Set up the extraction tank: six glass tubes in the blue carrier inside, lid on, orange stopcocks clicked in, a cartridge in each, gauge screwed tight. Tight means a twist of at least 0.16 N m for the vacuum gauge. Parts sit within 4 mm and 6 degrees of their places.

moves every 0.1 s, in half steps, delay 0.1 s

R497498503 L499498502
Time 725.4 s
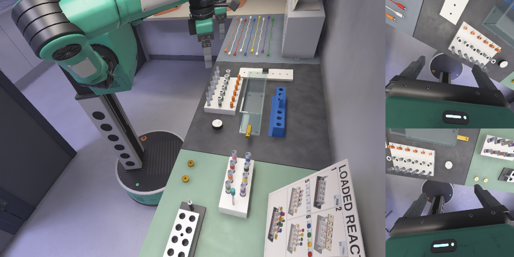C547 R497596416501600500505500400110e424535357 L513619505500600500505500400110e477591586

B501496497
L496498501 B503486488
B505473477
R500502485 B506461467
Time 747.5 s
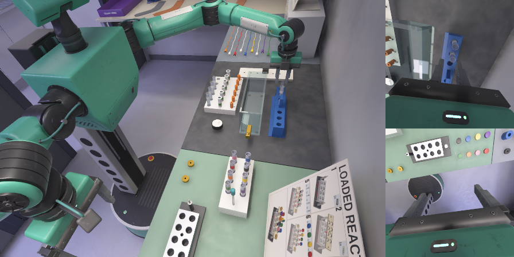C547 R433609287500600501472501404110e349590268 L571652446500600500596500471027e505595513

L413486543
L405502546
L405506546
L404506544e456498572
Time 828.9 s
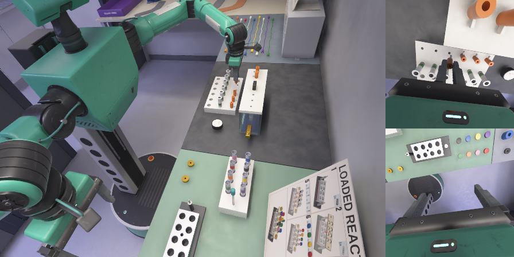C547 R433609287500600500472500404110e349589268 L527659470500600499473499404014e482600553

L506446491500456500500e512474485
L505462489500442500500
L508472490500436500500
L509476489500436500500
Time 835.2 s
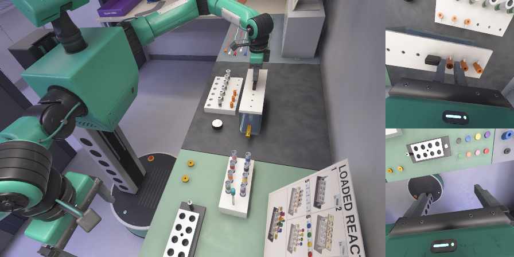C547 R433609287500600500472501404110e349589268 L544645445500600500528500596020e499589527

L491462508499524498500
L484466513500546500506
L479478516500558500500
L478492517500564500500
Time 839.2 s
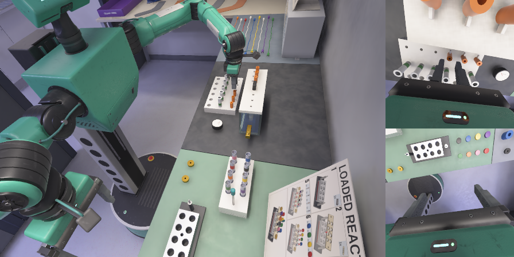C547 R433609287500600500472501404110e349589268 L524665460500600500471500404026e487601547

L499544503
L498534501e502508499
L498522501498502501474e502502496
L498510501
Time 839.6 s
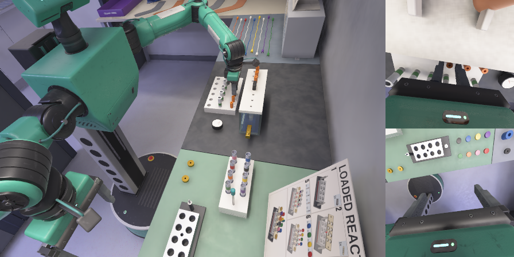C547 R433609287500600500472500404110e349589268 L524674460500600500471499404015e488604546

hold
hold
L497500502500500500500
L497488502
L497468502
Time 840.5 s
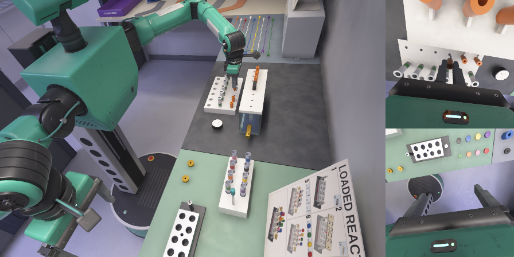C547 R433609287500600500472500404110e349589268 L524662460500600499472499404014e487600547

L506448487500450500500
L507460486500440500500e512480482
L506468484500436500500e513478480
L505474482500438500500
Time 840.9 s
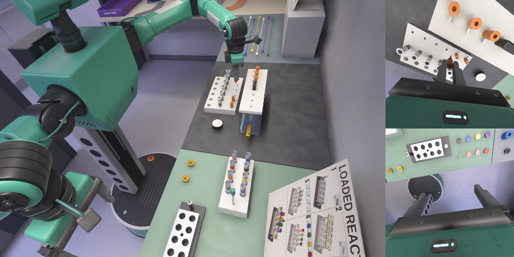C547 R433609287500600500472500404110e349589268 L526648457500600499514499401014e490594543

L507478481500438500500
L508480480500436500500
L508484480500436500500
L508486480499438498500
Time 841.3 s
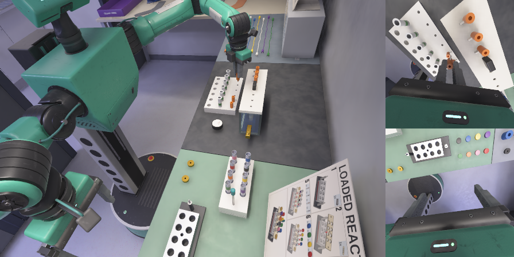C547 R433609287500600500472500404110e349589268 L528644452500600500559500419014e493592539

L506488480499438498500
L506488480500436500500e513488477
L508490480498436501500e512486478
L510490479499436498500
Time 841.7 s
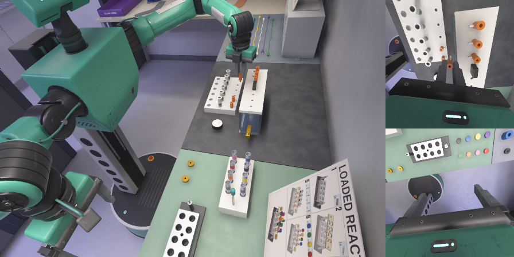C547 R433609287500600500472500404110e349589268 L529642448500600500587500451014e495591535

L507492478500436500500
L507490478500436500500
L508490480500438500500
L508490480500438500500
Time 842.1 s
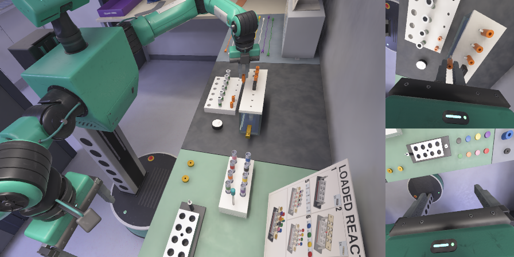C547 R433609287500600500472500404110e349589268 L532640442500600500600500505014e498588529

L507490478499436498500
L509490477499436498500e510486475
L509490477500436500500e510484472
L510490475500436500500
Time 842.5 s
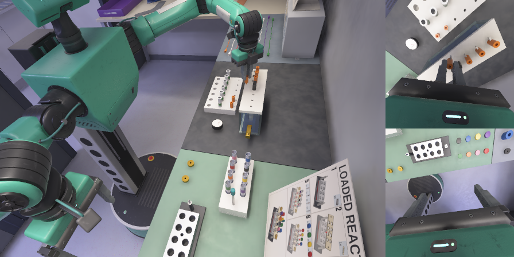C547 R433609287500600500472500404110e349589268 L534638437500600499589500546014e499587525

L510490472500438500500
L510492472500438500500
L512498471499438498500
L513504470499444498500
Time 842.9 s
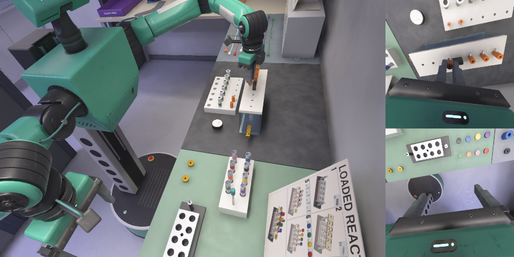C547 R433609287500600500472500404110e349589268 L536636431500600500556500583014e502585518

L509512477500462500500
L502518489500482500500
L501512497
L499504503
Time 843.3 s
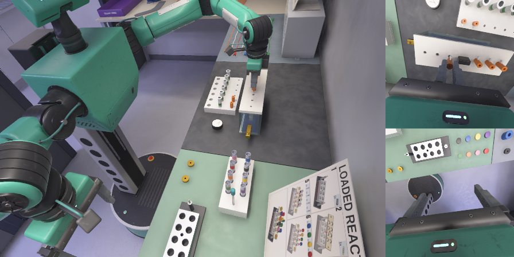C547 R433609287500600500472501404110e349589268 L539639425500600500529500596014e503585513

hold
hold
L498506504
L498516504499498503500
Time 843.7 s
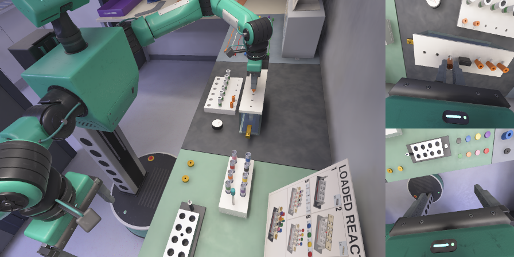C547 R433609287500600500472501404110e349589268 L539640425500600500529500596014e504586513

L499520503
L499518503500500500500
L497516502
L497514502
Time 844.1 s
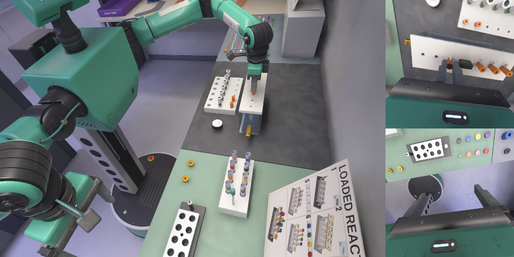C547 R433609287500600500472501404110e349589268 L539644425499600500528500596014e504587513

L499508503
hold
hold
hold
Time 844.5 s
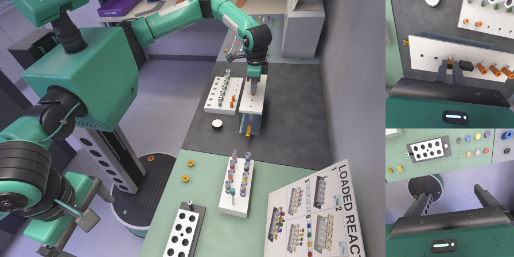C547 R433609287500600500472501404110e349589268 L538645425500600499529501596014e504588513

L499500503
L499496503
hold
hold
hold
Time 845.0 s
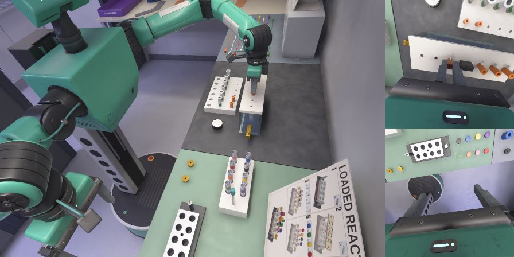C547 R433609287500600500472501404110e349589268 L539645425499600500529501596014e504588513

L497496502500500500515
L497496502500500500506
hold
L499498503
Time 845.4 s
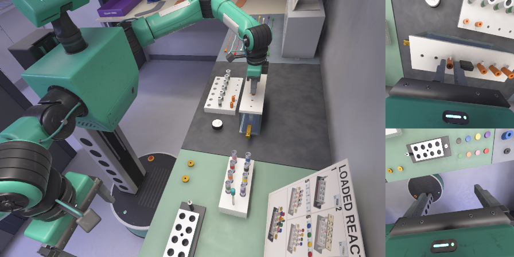C547 R433609287500600500472501404110e349589268 L538645425500600500529501596020e504588513

hold
hold
hold
L498482504e499488498
L496466505500504500500e497480499
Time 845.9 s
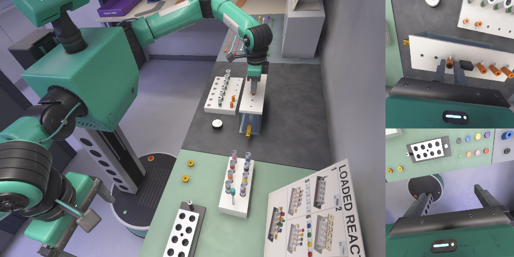C547 R433609287500600500472501404110e349589268 L539645425499600500529500596020e504588513

L492460510500524500500
L488462518500546500506
L485472524500558500500
L482486527500562500500
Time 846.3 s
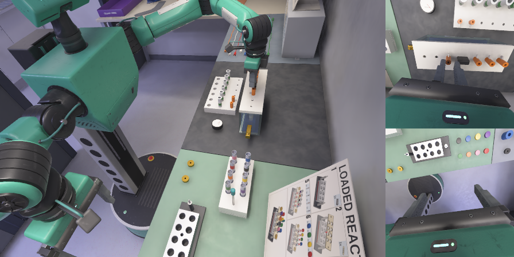C547 R433609287500600501472501404110e349589268 L537637427499600500546500589021e503584515

L482498527500564500500
L482506524500564500500
L484510523500564500500
L484510523500564500500e493506519
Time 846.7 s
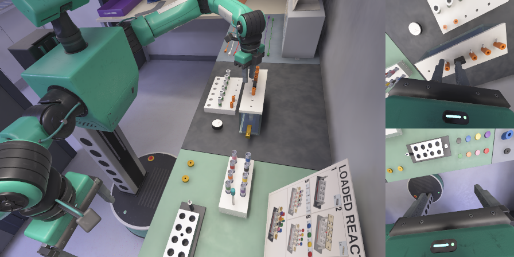C547 R433609287500600500472501404110e349589268 L534636432500600500582500557026e501586520

L485510522500564500500e493506519
L487512520498564501500e493510519
L486514519498564501500
L486512519500562500500
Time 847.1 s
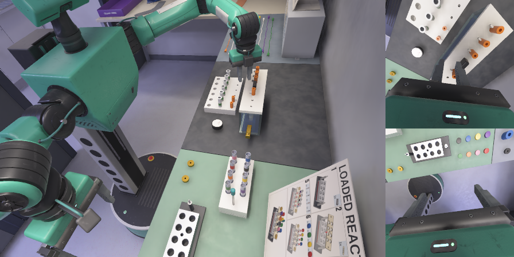C547 R433609287500600500472501404110e349589268 L530639437500600500600500504026e499588526

L486512519500564500500
L488512518500564500500
L488512518500564500500
L486512519500564500500
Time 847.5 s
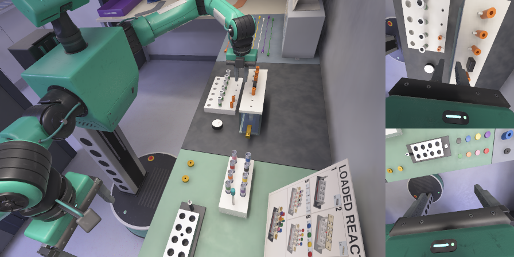C547 R433609287500600500472501404110e349589268 L528642441500600500590500456026e497591530

L486512519500564500500e493506514
L486514519500564500500e493506514
L488514518500564500500e493508514
L488516518498564501500
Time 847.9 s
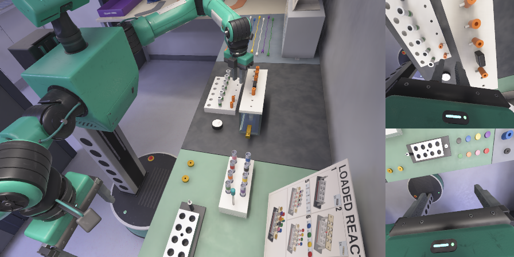C547 R433609287500600500472501404110e349589268 L526645444501600500563500422026e496592533

L488520518498564501500
L489522517500564500500
L489524517500564500500
L488528515500562500500
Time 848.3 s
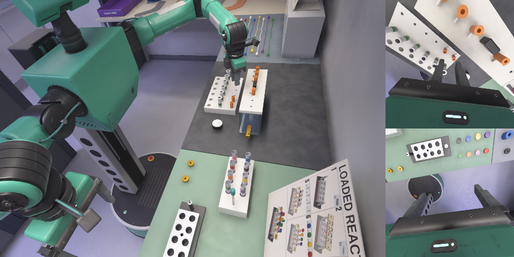C547 R433609287500600500472501404110e349589268 L523650448500600499518499402026e494595537

L490538514500556500500e496514508
L491544511500548500500e496510508
L493542507500528500500e497514507
L496534505
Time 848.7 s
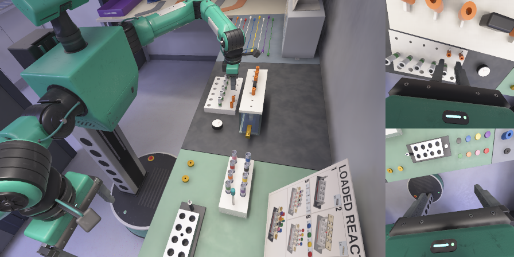C547 R433609287500600500472501404110e349589268 L521658450500600499475499403026e492598539

L498518504
L498504501499500498500
hold
L498498501500500500500
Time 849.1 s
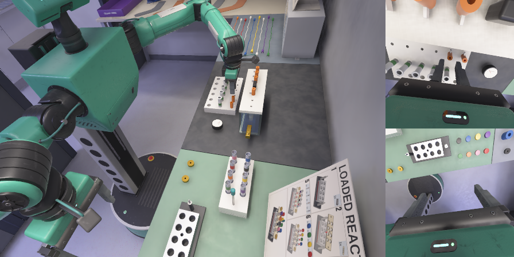C547 R433609287500600500472500404110e349589268 L521663450500600499471499404026e492600540

L498502501
L498514501
L499526503
L499538503
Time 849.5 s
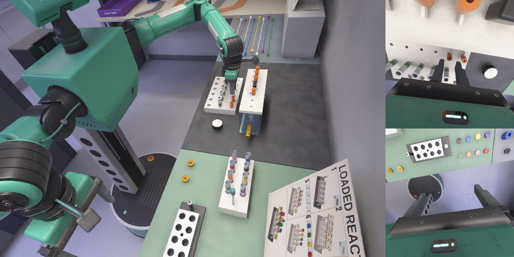C547 R433609287500600500472501404110e349589268 L521664450500600499471499404026e492601540

L498544501
L498536501
L498522501500500500474
L498510501
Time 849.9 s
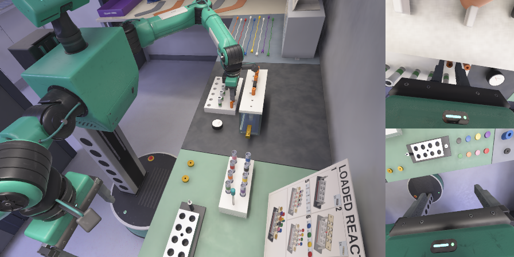C547 R433609287500600500472501404110e349589268 L521673450500600500471499404026e493605539

hold
hold
L499498503
L499484503
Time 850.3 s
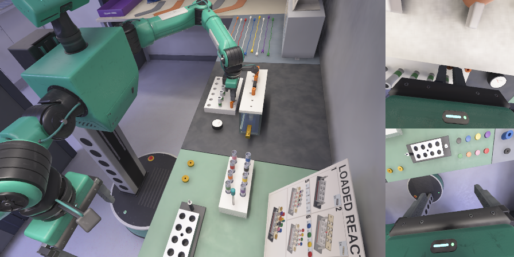C547 R433609287500600500472501404110e349589268 L521674450500600500471500404014e493605539

L498464501
L497436502
L498414501500498500500
L501412497500488500500e502462496
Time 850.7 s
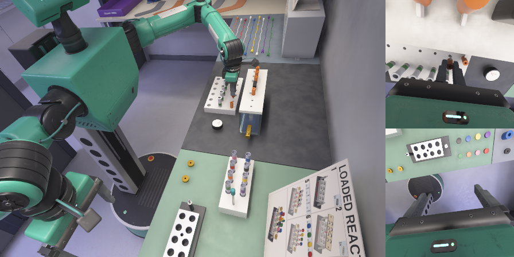C547 R433609287500600500472500404110e349589268 L521664451500600499471499404014e492603540

L503422493500474500500e507462486
L505442489500456500500
L506460487500442500500
L507470486500436500500
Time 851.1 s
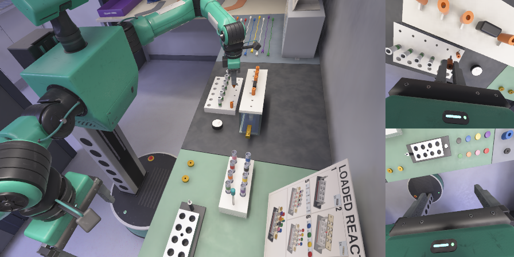C547 R433609287500600500472501404110e349589268 L522649448500600499497499400014e493595538

L506474484500436500500
L507480481500438500500
L507484481500436500500e512486475
L507486481500436500500e510484479
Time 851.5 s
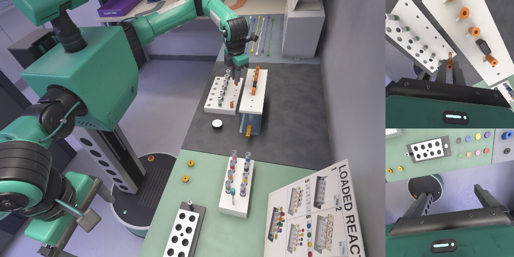C547 R433609287500600500472500404110e349589268 L524644444500600500545500411014e495593534

L510486482499436498500
L510490482499436498500
L508492480500436500500
L508492480500436500500
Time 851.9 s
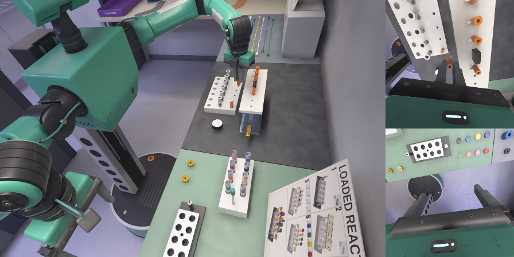C547 R433609287500600500472500404110e349589268 L526642439500600500586500448014e498590528

L508492480500438500500
L507494481499436498500e510488475
L507494481499436498500
L510494482500436500500
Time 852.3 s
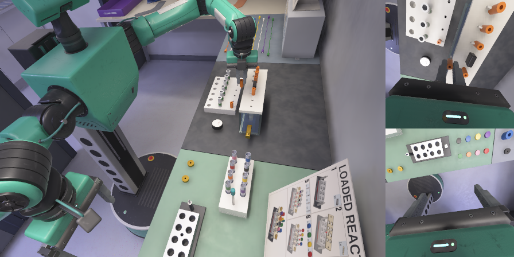C547 R433609287500600500472500404110e349589268 L528641434500600500599500489014e500588525

L508494480498436501500
L508494480499436498500
L508494480500436500500
L509494477500438500500
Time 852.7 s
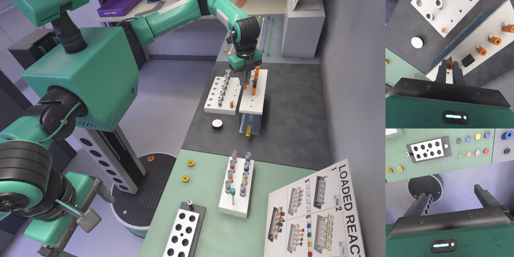C547 R433609287500600500472500404110e349589268 L531639429500600500593500538014e501587520

L512494478500436500500e507484471
L511494476499436498500e507486471
L510494475499436498500e510496467
L511496473500438500500e510498465
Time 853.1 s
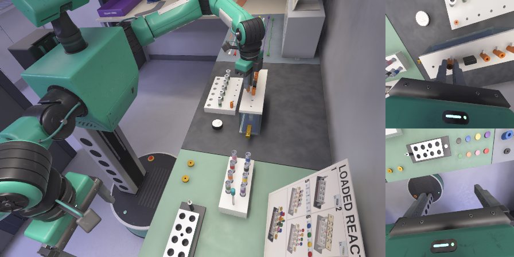C547 R433609287500600500472501404110e349589268 L533638424500600499563500577014e503585514

L513498472500444500500e509494463
L511504476500460500500
L507508486500476500500
L501506494
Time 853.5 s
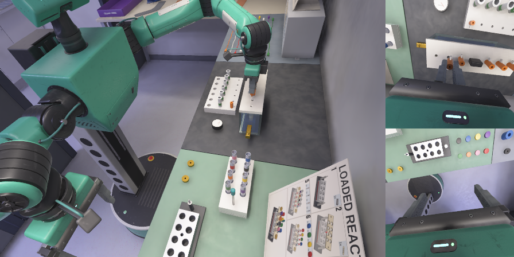C547 R433609287500600500472501404110e349589268 L536639417500600500530500595014e505584506

L498502501499498498500
hold
hold
L499504503
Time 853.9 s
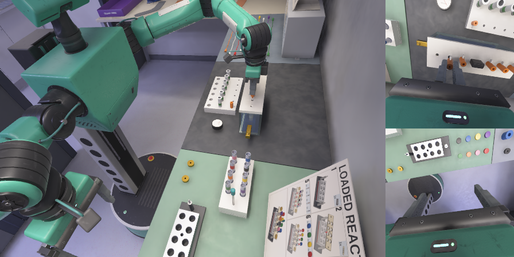C547 R433609287500600500472500404110e349589268 L536640417501600500529500596014e505584506

L499512503
L499516503
L497516502498498501500
L497514502
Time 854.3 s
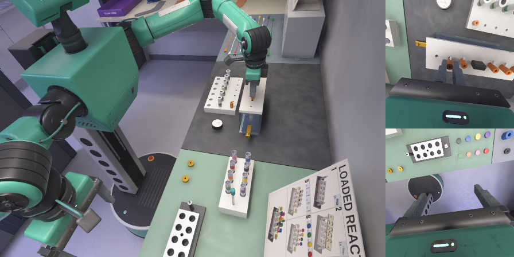C547 R433609287500600500472501404110e349589268 L536643417500600500529500596014e505585506

L499512503500500500500
L499512503
L499512503
L498508504
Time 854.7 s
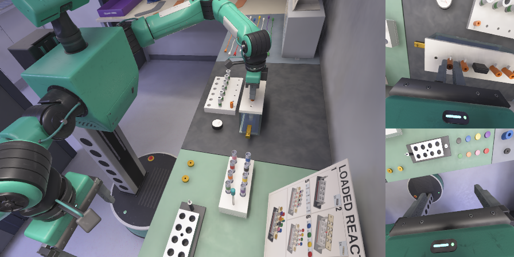C547 R433609287500600500472501404110e349589268 L536646417500600499528501596014e506587506

hold
hold
L498502501
L498498501
L498496501
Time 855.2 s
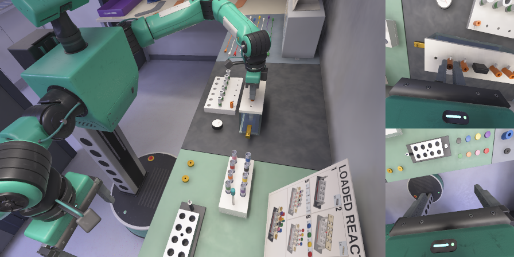C547 R433609287500600500472501404110e349589268 L536646417500600499528501596014e506587506

hold
hold
L497496502500500500514
L497496502500500500506
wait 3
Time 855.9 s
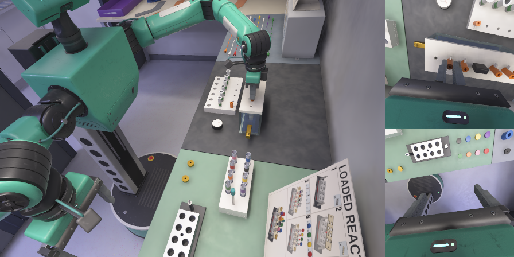C547 R433609287500600500472501404110e349589268 L536646417500600499528501596014e506587506

hold
hold
L501500504
hold
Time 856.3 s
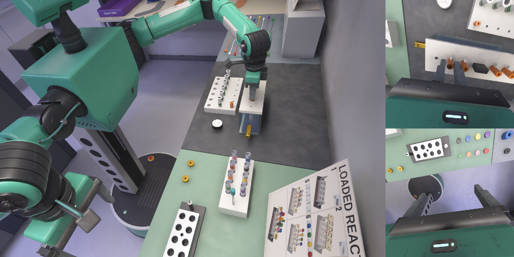C547 R433609287500600500472501404110e349589268 L536645417500600499528501596020e506587506

hold
hold
L497482502
L498466504500504500500
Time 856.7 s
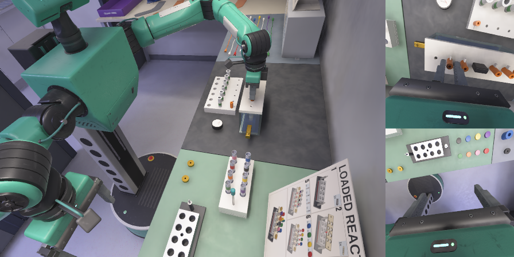C547 R433609287500600500472501404110e349589268 L536644417500600499528501596020e505586506

L494454509500520500500
L488452515500540500500
L484464523500554500500
L482482527500562500506
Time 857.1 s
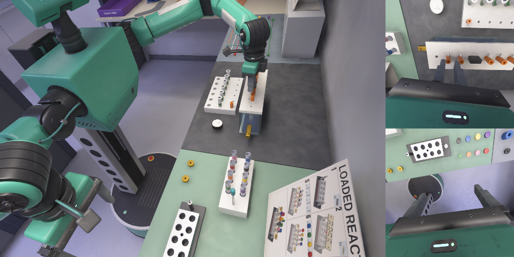C547 R433609287500600500472501404110e349589268 L535636419500600500548500588020e505583508

L480496525500564500500
L480506525500564500500e494504523
L481510522500564500500
L484510520500564500500
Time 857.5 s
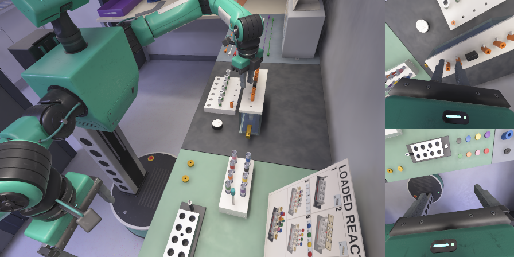C547 R433609287500600500472501404110e349589268 L531635424500600500584500554026e503584513

L486512519500566500500
L486514519500566500500
L486512519500564500500
L486512519500564500500
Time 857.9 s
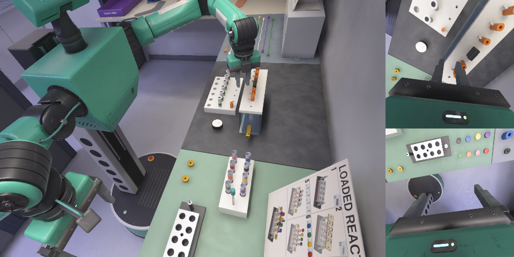C547 R433609287500600500472501404110e349589268 L527639428501600500600499500026e502588519

L486512519498564501500
L486514519498566501500e495510515
L486512519500566500500e494502513
L486512519500564500500
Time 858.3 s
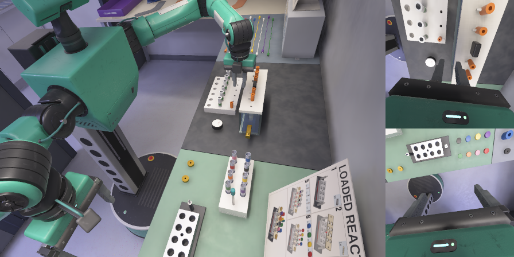C547 R433609287500600500472501404110e349589268 L525642431500600499590499457026e501590522

L487512516500564500500
L487514516500566500500
L488516518500566500500
L488518518500564500500
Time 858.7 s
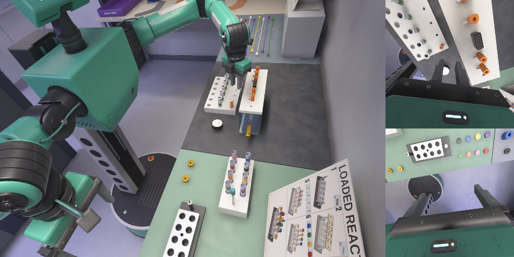C547 R433609287500600500472501404110e349589268 L522645435500600499558499419026e500592526

L487520516500564500500
L487522516500564500500
L488524515500566500500e494508513
L490528514500564500500
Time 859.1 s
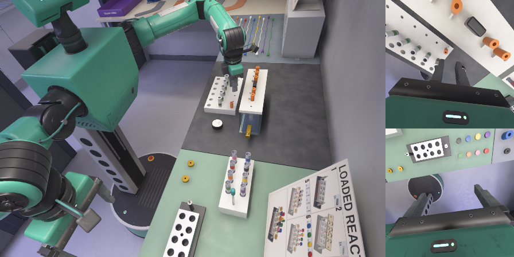C547 R433609287500600500472501404110e349589268 L520650438500600499512499401026e498595529

L490538514500556500500
L492548513500546500500
L494546509500528500500
L496536505
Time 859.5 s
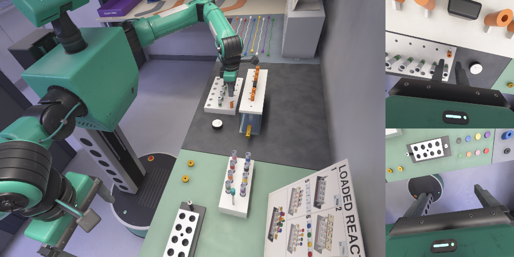C547 R433609287500600500472501404110e349589268 L518659440500600500472500404026e497599532

L497520502
hold
hold
hold
L498512501
